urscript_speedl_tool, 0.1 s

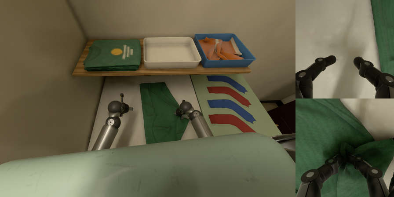R 271 820 329, 12 98 16, 98 -9 -18, 0, tips 0 -11 146, 23 102 129, 0 7 148, -23 98 133. L -166 705 337, 3 91 41, 100 1 -8, 30, tips 0 25 145, 23 -103 129, 0 -23 146, -23 -102 129. Base. Head -6 59. Camera 1596, 0 86 52, 100 0 0

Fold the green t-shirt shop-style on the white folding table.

speedl(in_tool([0.004, -0.004, -0.001, 0.00, 0.00, 0.00]), a=5) # right
rq_move(255) # right
set_thumb([0.000, 0.078, -0.050]) # right
set_index([0.000, -0.010, 0.010]) # right
set_middle([0.000, -0.125, -0.089]) # right
set_ring([0.000, -0.010, 0.009]) # right
speedl(in_tool([0.000, 0.000, 0.000, 0.00, 0.00, 0.00]), a=5) # left
rq_move(194) # left
set_thumb([0.000, 0.000, 0.000]) # left
set_index([0.000, 0.000, 0.000]) # left
set_middle([0.000, 0.000, 0.000]) # left
set_ring([0.000, 0.000, 0.000]) # left
set_base([0.000, 0.000, 0.00])
set_head([0.00, 0.00])
